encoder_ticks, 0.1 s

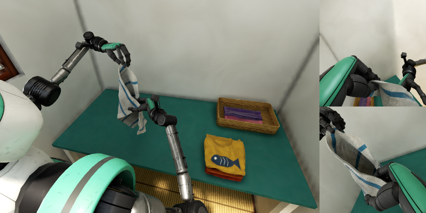R joints 19 34 -20 113 80 -44 46, 477 -31 1174, -9 96 -25, 100 9 -1, 24, tips 15 27 124, 21 66 125, 4 67 125, -13 67 122, -28 68 109. L joints 85 9 -30 33 111 -96 -58, 561 20 1343, -21 -61 -77, 0 78 -62, 0, tips 15 -40 125, 25 -49 125, 3 -48 126, -12 -47 122, -27 -49 110. Torso joints 397. Base. Camera -52 -361 1651, 74 26 -62, 31 -95 -4
2266,2440,1819,3332,2960,1551,2575,24,15,27,124,21,66,125,4,67,125,-13,67,122,-28,68,109,3021,2147,1703,2424,3315,956,1387,0,15,-40,125,25,-49,125,3,-48,126,-12,-47,122,-27,-49,110,397,0,0,2048

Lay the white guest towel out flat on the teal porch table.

2266,2440,1819,3332,2960,1551,2575,24,15,27,124,21,66,125,4,67,125,-13,67,122,-28,68,109,3021,2147,1703,2424,3316,956,1387,0,18,-65,114,19,-35,119,4,-41,122,-12,-48,122,-27,-49,110,397,0,0,2048
